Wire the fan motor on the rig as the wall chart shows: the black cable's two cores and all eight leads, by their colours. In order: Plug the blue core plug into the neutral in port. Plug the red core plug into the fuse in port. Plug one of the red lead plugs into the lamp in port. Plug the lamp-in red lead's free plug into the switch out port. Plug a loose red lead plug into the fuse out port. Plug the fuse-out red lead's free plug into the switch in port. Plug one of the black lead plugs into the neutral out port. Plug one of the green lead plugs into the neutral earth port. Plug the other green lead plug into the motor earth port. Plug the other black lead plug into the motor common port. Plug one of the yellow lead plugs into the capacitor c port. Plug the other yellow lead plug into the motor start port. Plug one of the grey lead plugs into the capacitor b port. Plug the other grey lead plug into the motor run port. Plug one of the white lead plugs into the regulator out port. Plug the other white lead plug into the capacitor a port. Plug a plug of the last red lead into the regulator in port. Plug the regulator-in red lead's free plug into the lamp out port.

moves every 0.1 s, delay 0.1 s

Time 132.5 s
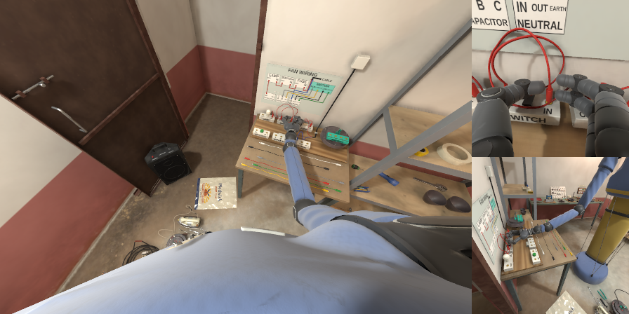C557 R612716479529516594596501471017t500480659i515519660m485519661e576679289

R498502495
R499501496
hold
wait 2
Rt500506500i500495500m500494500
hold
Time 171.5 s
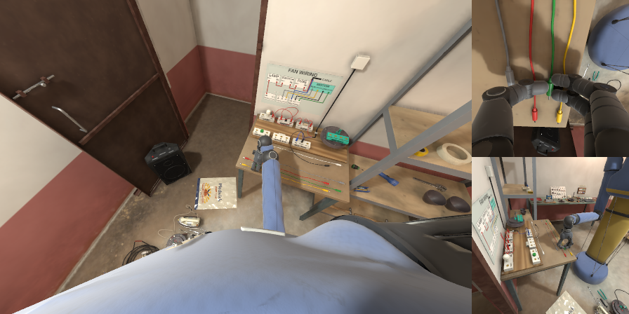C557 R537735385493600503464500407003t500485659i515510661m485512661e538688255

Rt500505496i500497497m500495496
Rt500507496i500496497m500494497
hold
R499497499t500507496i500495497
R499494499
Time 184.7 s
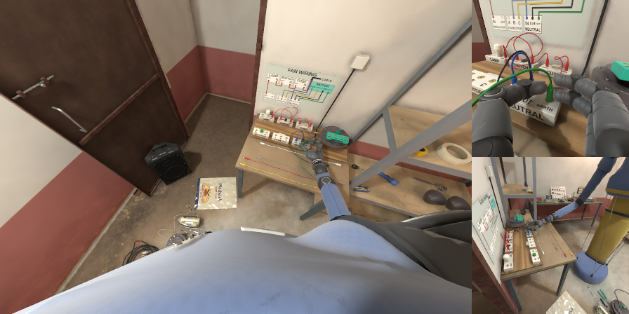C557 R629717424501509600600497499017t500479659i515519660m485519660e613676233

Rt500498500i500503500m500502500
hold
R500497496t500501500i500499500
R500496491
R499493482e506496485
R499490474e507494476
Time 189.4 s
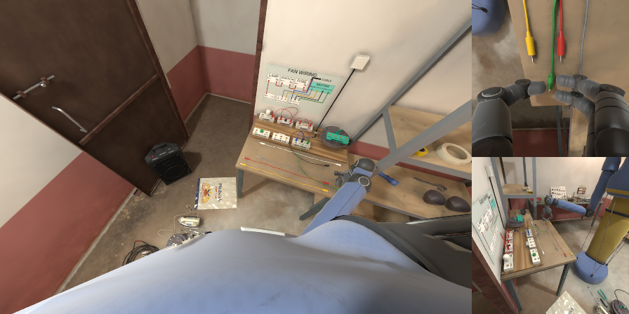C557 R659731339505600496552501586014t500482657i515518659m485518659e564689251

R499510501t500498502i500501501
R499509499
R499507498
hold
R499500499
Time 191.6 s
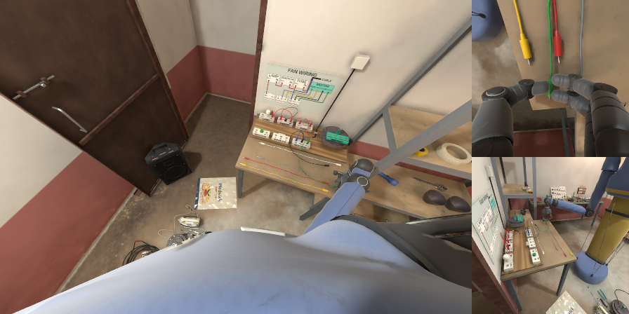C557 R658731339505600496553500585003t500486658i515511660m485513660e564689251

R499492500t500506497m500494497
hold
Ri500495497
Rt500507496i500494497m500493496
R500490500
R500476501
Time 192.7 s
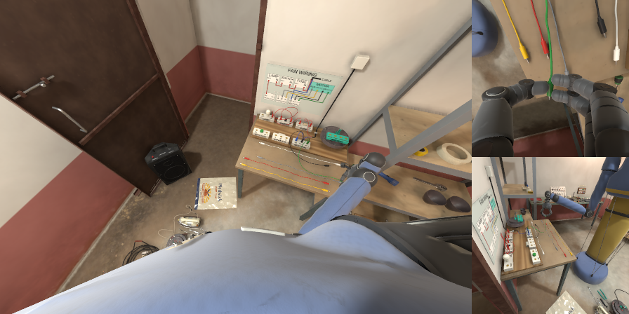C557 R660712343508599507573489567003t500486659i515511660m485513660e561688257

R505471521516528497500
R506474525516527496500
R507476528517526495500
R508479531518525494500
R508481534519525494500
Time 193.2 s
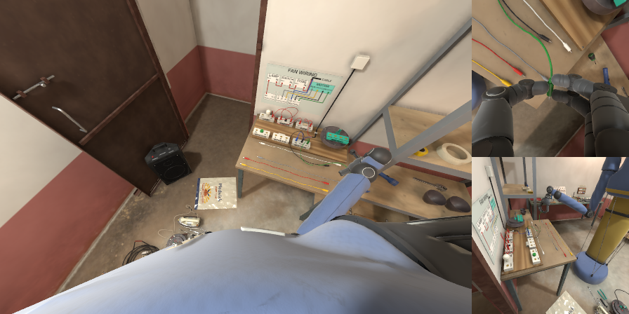C557 R664698357523593528594471518003t500486659i515511660m485513660e562689253

R509484537521523494500
R511486540523521493500
R511489543525519492500e515499488
R512492544527517492500e494501502
R512496545529513493500e463504520
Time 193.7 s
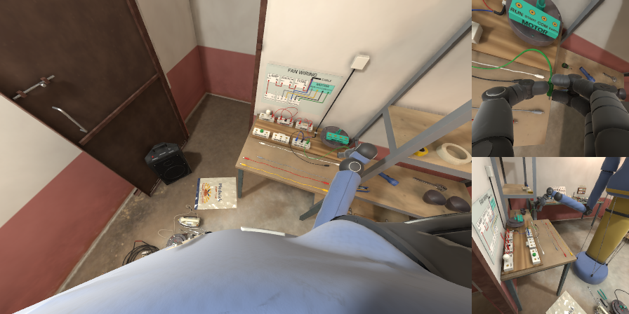C557 R671691379548574547587464468003t500486659i515511660m485513660e573688245

R512498545530509493500e452503526
R512501542531505493500e462501518
R513504538533500494500e480500509
R514506533533494496500e500500502
R513508528532490499500e518499498
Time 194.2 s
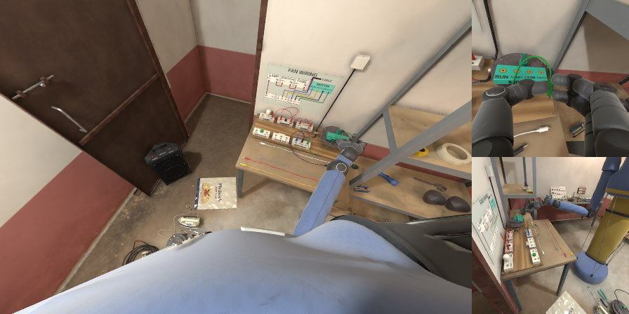C557 R680690401560536572580481443003t500486659i515511660m485513660e560689253

R513508526526489500500e529498503
R513508526518490500500e531497512
R511505525510493500500
R508504519
R504501511
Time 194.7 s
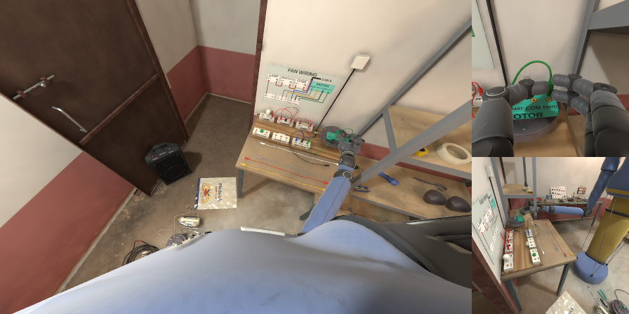C557 R686693416548509587587499451003t500486659i515511660m485513660e570687259

R501499503
hold
hold
hold
hold
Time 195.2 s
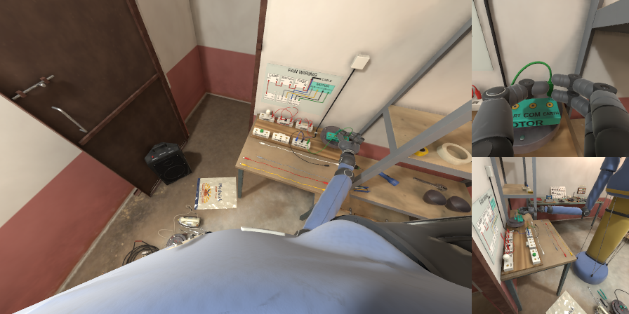C557 R687694418548509587588499452003t500486659i515511660m485513660e571687260

R499501496
R498504493
R499506496
R500505500
R501503501
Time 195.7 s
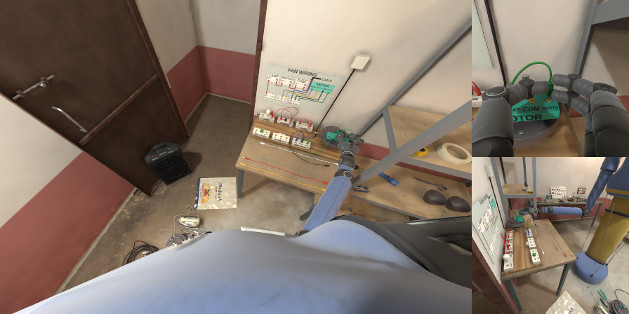C557 R687697417548509587588499452003t500486659i515511660m485513660e571687259

R500502500
R499501499
hold
Rt500506497m500492495
hold
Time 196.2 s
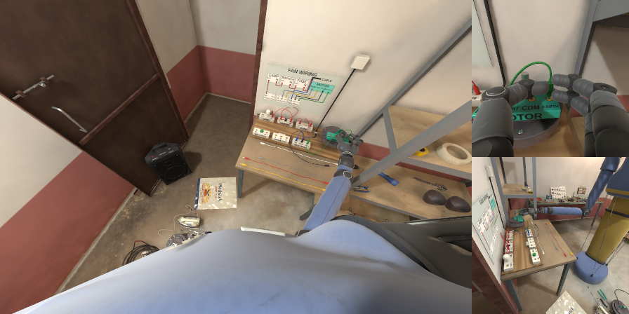C557 R687698417548509587588499452003t500486659i515511660m485513660e572687259

hold
hold
R499499499
R499502499
R499505499
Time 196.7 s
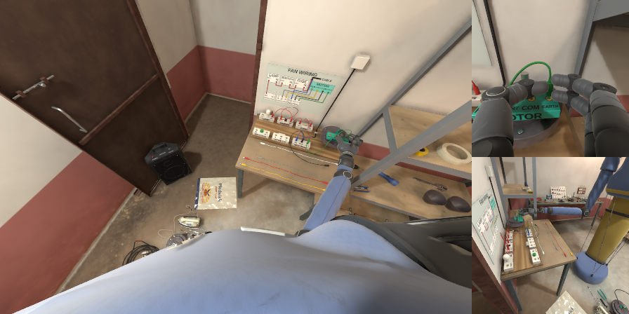C557 R687698417548509587588499452003t500486659i515510660m485513660e572687260

R499504499
hold
Rt500508496m500493497
hold
hold
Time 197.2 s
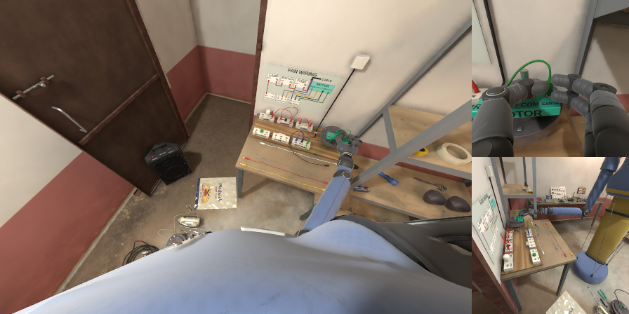C557 R687700417548509587588499452003t500485660i515510660m485512659e572687260

Rt500506497i500496498m500495498
Rt500502499i500499499m500498499
Rt500499500i500501500m500501500
Rt500497500i500502500m500502500
Rt500496500i500504500m500504500
Rt500495500i500505500m500505500
Rt500496499i500508500m500506500
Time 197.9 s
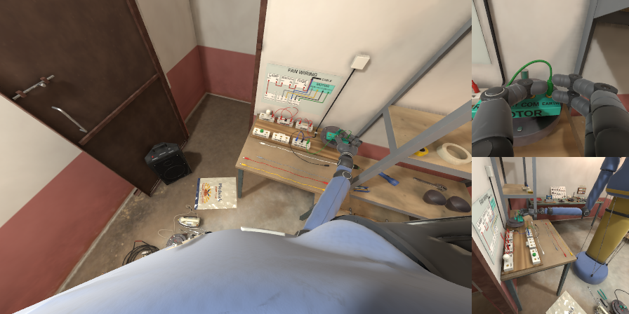C557 R687700417548509587588499452009t500482660i515513660m485515659e572687259

Rt500498499i500508500m500504501
Rm500503501
Ri500501500m500502501
R499497499i500499500
R501492502
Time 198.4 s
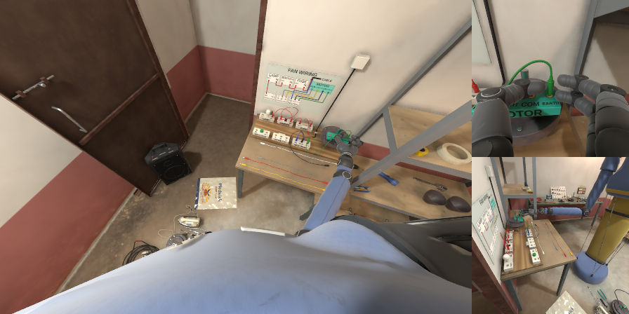C557 R687700417548509587588499452018t500479659i515520660m485520660e571687259

R503487504
R503488503m500499500
hold
hold
Rm500499500
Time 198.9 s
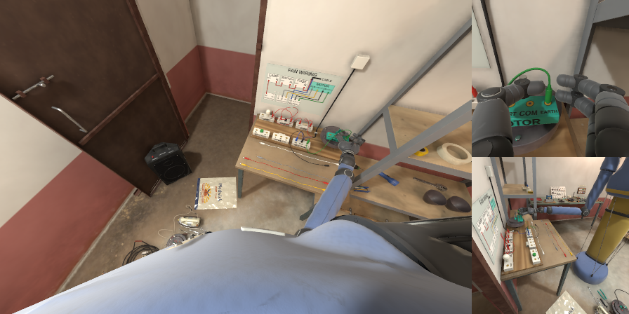C557 R688697418548509587588499452017t500479659i515519660m485519660e573687261

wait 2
Rt500505500i500495500m500495500
hold
Ri500495500m500495500
Rt500498500i500495500m500495500
R499498499i500495500m500499500
Rm500501500
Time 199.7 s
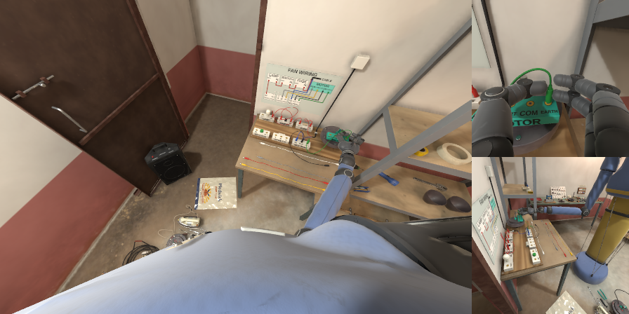C557 R688697418548509587588499452008t500482659i515513660m485513660e572687261

Ri500495500
hold
Ri500495501
Ri500495500
Rt500502499i500500499m500499499
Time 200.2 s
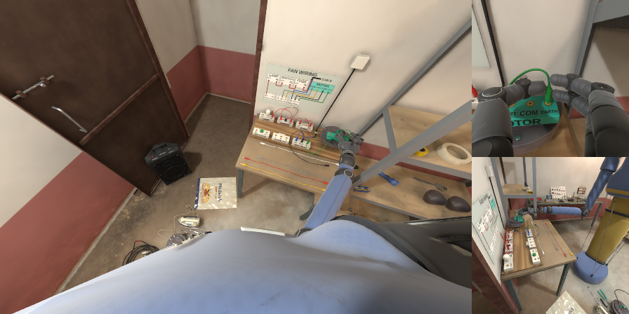C557 R688697418548509587588499452008t500481659i515507661m485515660e572687261

Rt500509496i500496496m500493497
Rt500513493i500493494m500490495
Rt500509496i500494497m500493497
R499498499
R499499499t500508496i500494497m500493497
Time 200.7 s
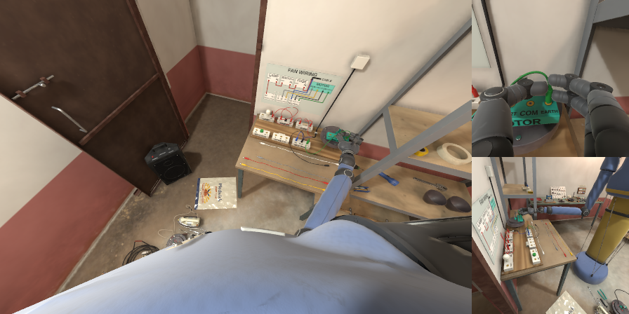C557 R688697418548509587588499452002t500485657i515505659m485513659e572687261

R499502499t500509496m500492497
R499505499i500493496
R499509499t500511494i500491495m500490495
R499512499t500512494i500490495m500488494
R499510499t500514492i500488493m500486492
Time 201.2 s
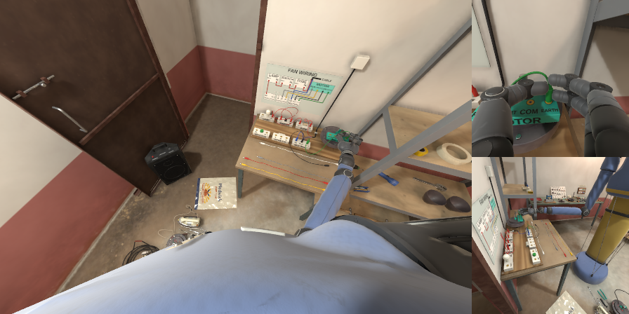C557 R689698419548508587588499452001t500486657i515505659m485513660e573687262

Rt500515491i500487492m500485492
R499506499t500517490i500486492m500484491
R500501499
R500499499
R500499499m500483491
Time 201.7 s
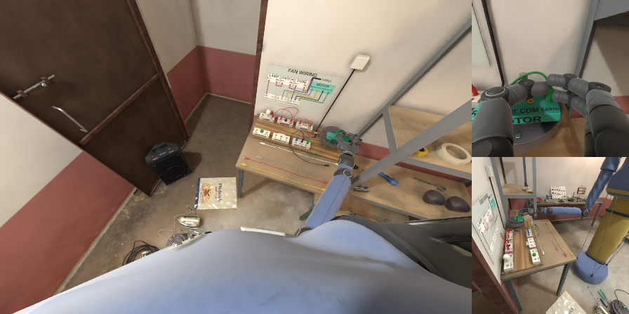C557 R689698419548509587588499452000t500486657i515503659m485513660e573687262

Ri500487491
R499499499
hold
Rt500517490
hold
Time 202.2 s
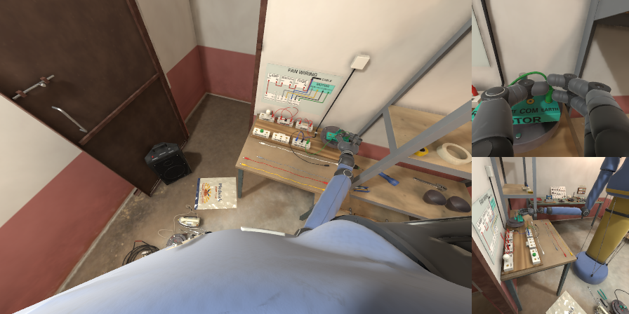C557 R688698419548509587588499452000t500486657i515503659m485513660e573687261

hold
Rt500515491i500489493m500485492
Rt500506496i500500497m500494496
Rt500495501i500513500m500504499
Rt500491502i500516501m500508500
Rt500491502i500516501m500508500
Rt500493501i500509501
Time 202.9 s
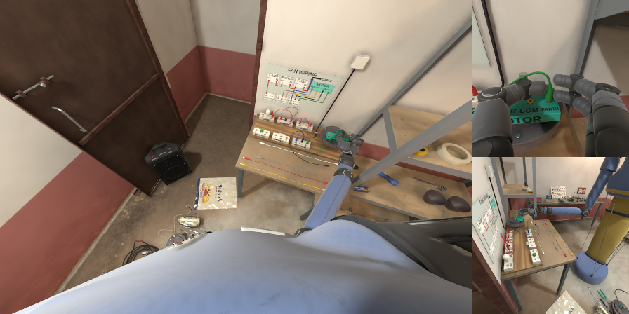C557 R688698418548509587588499452018t500479659i515519660m485519660e572687261

Rt500497500i500503500m500502500
hold
R497497496i500499500m500499500
R495496491
R492493484t500501500
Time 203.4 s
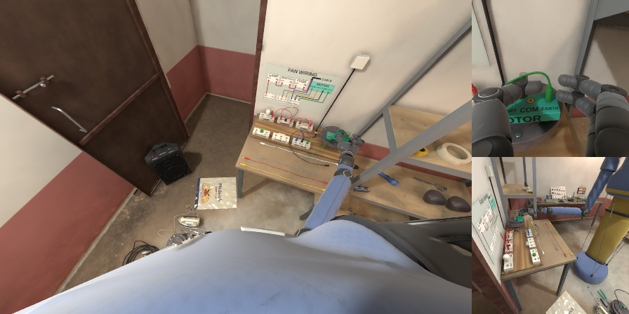C557 R687698417548509587588499452023t500476659i515521660m485521660e571687259

R488490477
R486485474500500499500t500502500
R486481476499500498500t500501500
R488480480495500492500
R489484484487499482500
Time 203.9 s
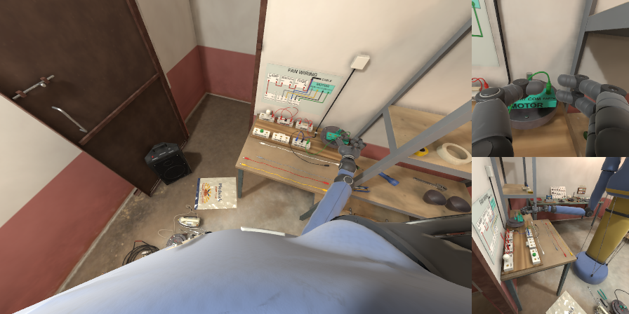C557 R681691406549510587587493452021t500478659i515521660m485521660e565689249

R489488486481498475500
R490489487479498474500
R490491487479498475500
R489492487478497476500
R488494487477497477500
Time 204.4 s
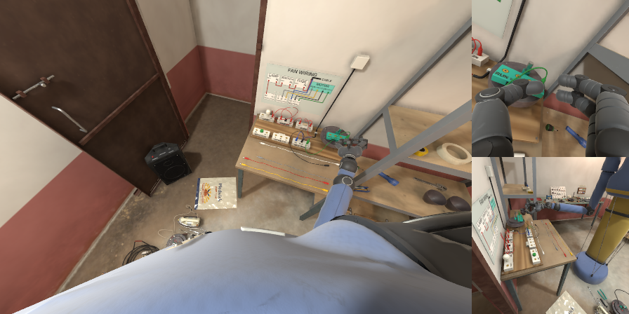C557 R676687399552520583574440468021t500477659i515521660m485521660e571688235

R488496487476496478500
R487498487474495479500
R487500487473494481500e527494486
R487502488473493483500e530493489
R487504488472493485500e532492493
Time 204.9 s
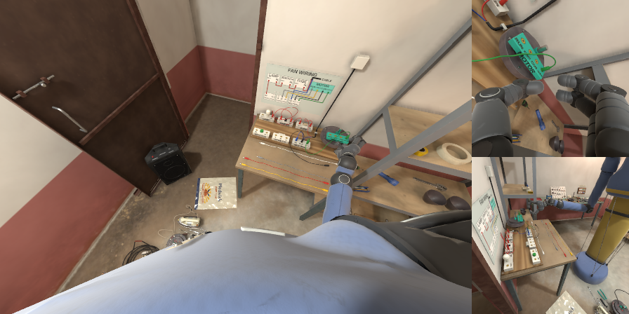C557 R670687393555538574547412510021t500477659i515521660m485521660e582686226

R486507488471492487500
R486508489470490489500
R487512490470489492500
R487515490469488496500
R487519491469488500500
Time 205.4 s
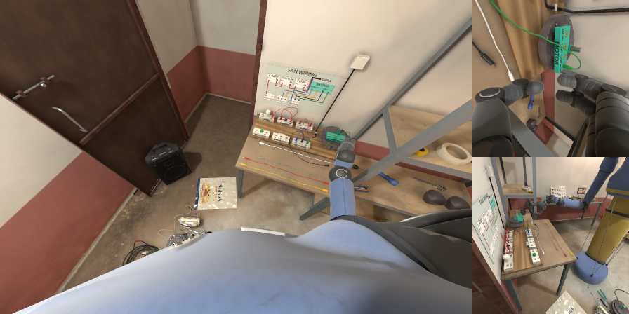C557 R662695387552564556525426562021t500477659i515521660m485521660e602680226

R488521493469487503500
R489523495470487507500
R490526496471488511500
R491529497473489514500
R493533498474491517500e459504576
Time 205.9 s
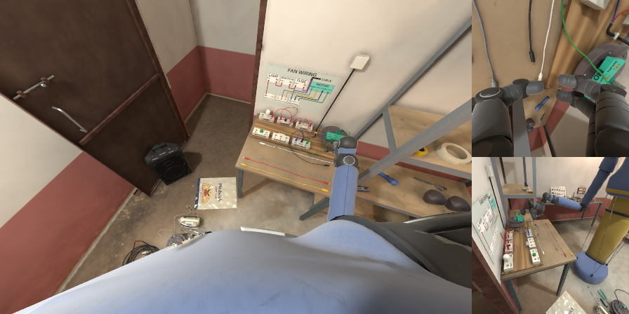C557 R657710383531592525513470594021t500477659i515521660m485521660e588685251

R494534498476493518500e478496569
R496531499481495517500e491492555
R498525500488497512500
R498519499
R498512499
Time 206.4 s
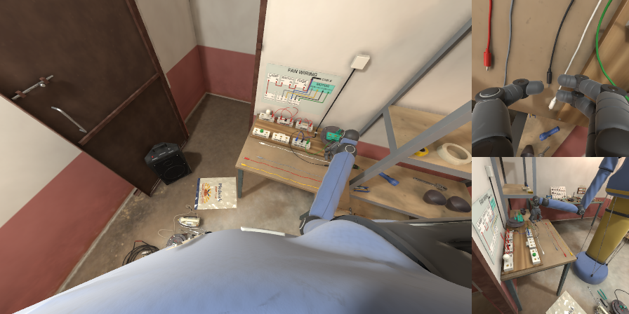C557 R655726382507600500508500600021t500478659i515521660m485521660e581683273

R499505498
R499500499500500500500
hold
hold
hold
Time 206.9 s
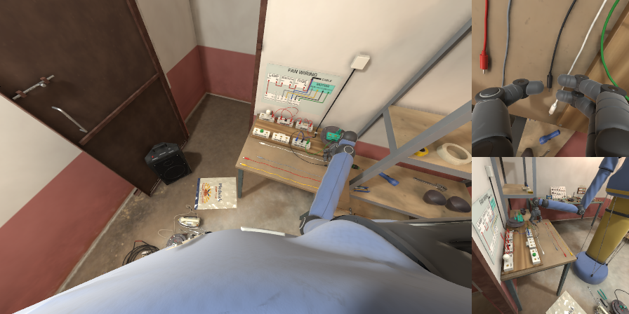C557 R655728382507600500508500600021t500477659i515521660m485521660e581683273

hold
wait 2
R500504499t500501500i500499500m500499500
R500511498t500505497i500496498m500496498
R500514498t500502499i500498499m500498499
R500512499t500506497i500495498m500495498
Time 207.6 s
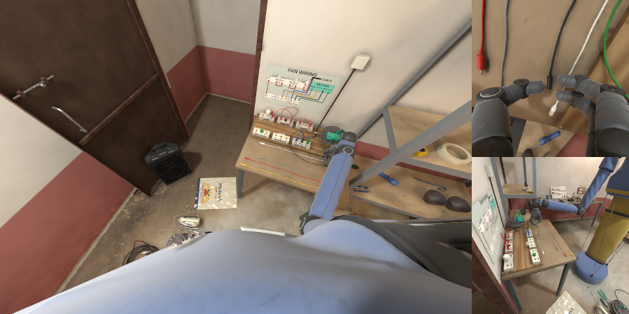C557 R655730382507600500508500600018t500479658i515520660m485520660e581683272

R499509499t500500501i500499500m500499500
R499506499t500504499i500496499m500496499
R499503499t500497503i500502502m500502502
Rt500497502m500503502
hold
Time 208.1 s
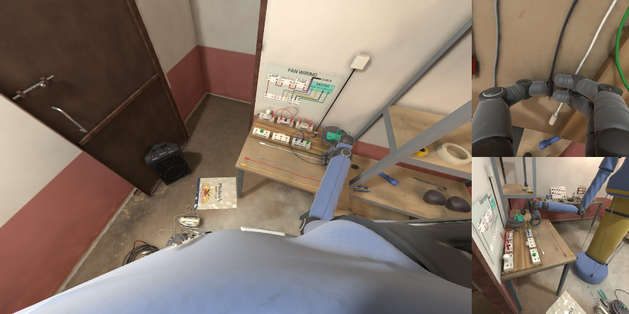C557 R655735382507600500508500600012t500482658i515517659m485517659e581683271

hold
Rt500506500i500495500m500495500
hold
Ri500495500m500495500
Rt500504500i500495500m500495500
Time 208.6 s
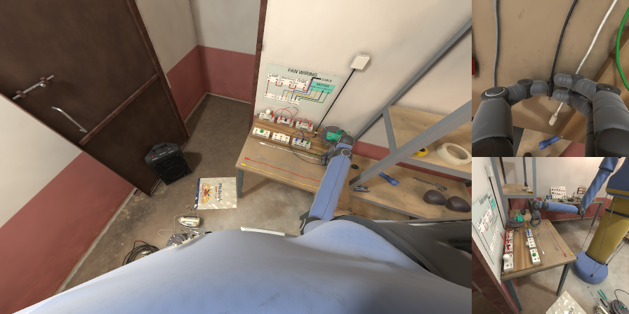C557 R655735382507600500508500600006t500485659i515514660m485514660e581683271

Rt500500499i500495500m500498500
Rt500499500i500499500
Rt500503498i500497498m500497498
Rm500496498
R499497499
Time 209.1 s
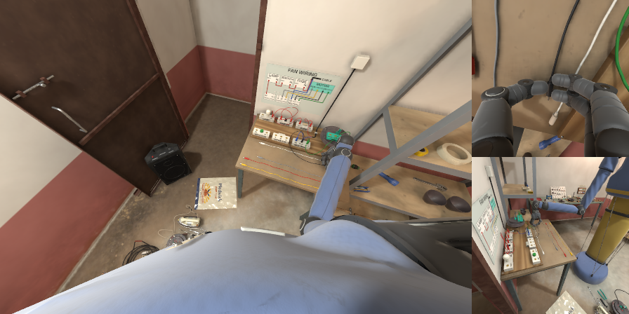C557 R655735382507600500508500600004t500485658i515511660m485513660e581683272

R499495499
R499493499
R499490500t500504498i500497499m500496498
R499487500
R500485499
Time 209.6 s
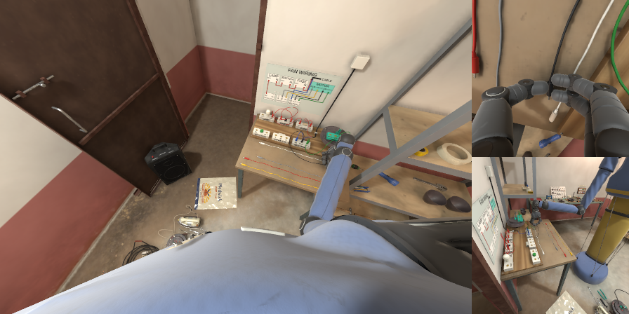C557 R655732382507600500508500600003t500486659i515511660m485513660e581683272

R500487499t500506497i500496498m500494498
hold
hold
Rt500507496i500495497m500493496
hold
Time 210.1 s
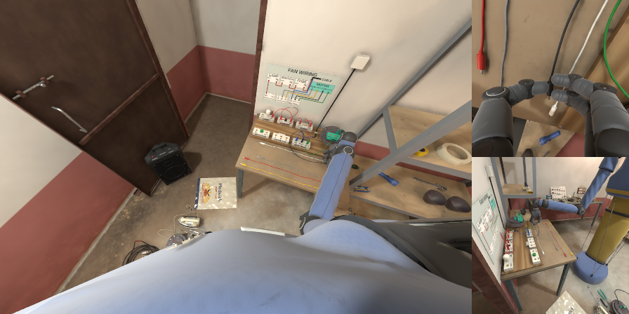C557 R655729382507600500508500600003t500486659i515511660m485513661e581683273

R499490499
R499475500
R500461501503506497500
R500456503508516493500
R500457504513524491500
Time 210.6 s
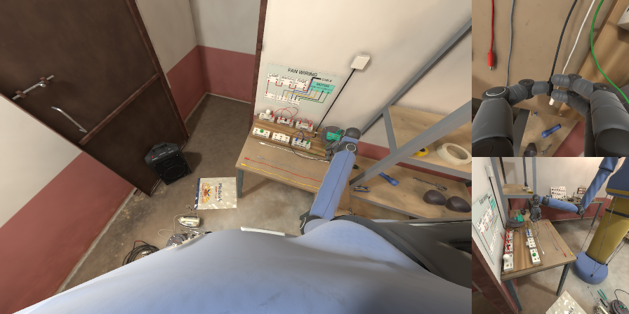C557 R656716383512599504518494598003t500486659i515511660m485513661e583683270

R500460506516527491500
R501466507518527491500
R503471509519526492500
R503475510520525494500
R503478512521524495500
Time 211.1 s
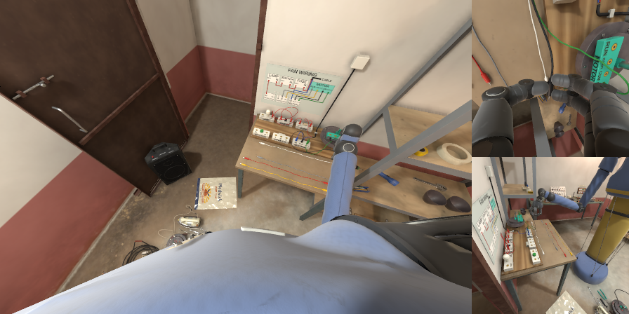C557 R657699388533591524557461572003t500486659i515511660m485513661e597682256

R504482512523523496500
R505485512525522497500
R505488512526521498500
R505490514526520499500
R506493514527519500500
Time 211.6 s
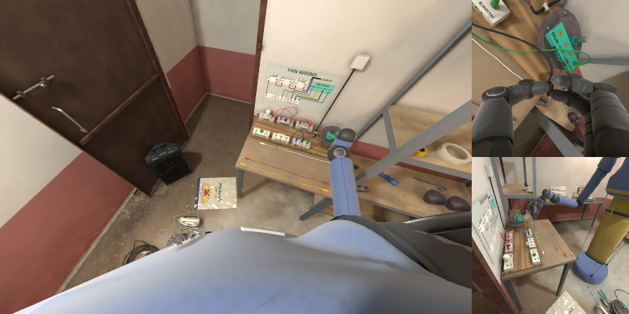C557 R661692396550574544574437522003t500486659i515511660m485513661e611677245

R506495514528518501500e471512498
R505498514529516502500e455517499
R506499514529515502500e448518500
R507500514530514503500e449515501
R508501514531512504500e456512501
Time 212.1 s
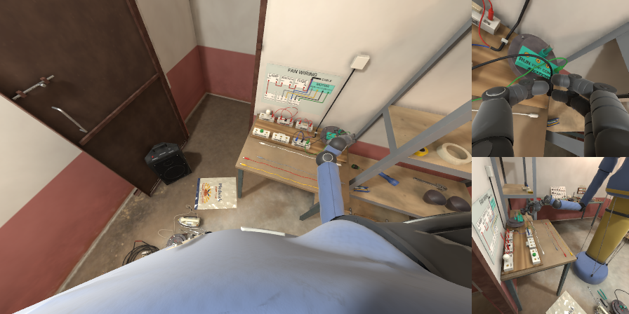C557 R666690404563550559576444467003t500486659i515511660m485513661e591684245

R509504513531510504500e463509501
R509505513532509505500e469507503
R509505513532507506500
R510505513532505506500
R512506515528504506500
